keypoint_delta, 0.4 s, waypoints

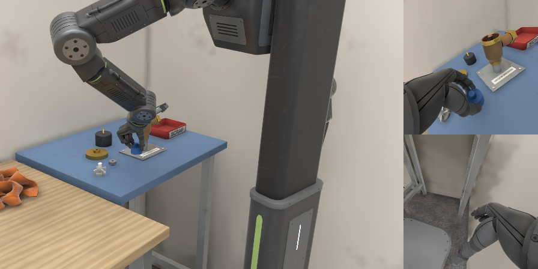R 289 767 1393, -21 93 -30, -57 13 81, 81, tips 13 -10 103, 18 89 104, 3 90 105, -11 90 102, -24 88 86. L -177 509 1273, 17 96 22, 77 1 -63, 30, tips 13 -17 104, 20 -60 105, 5 -61 105, -8 -36 47, -18 -35 43. Base. Camera 1402, 2 34 94, 100 -6 0

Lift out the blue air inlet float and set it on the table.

R500500500501500500500500500 L500550491488501509511501491t501489498i499507499m500506498r500501500l500500500 B500500500
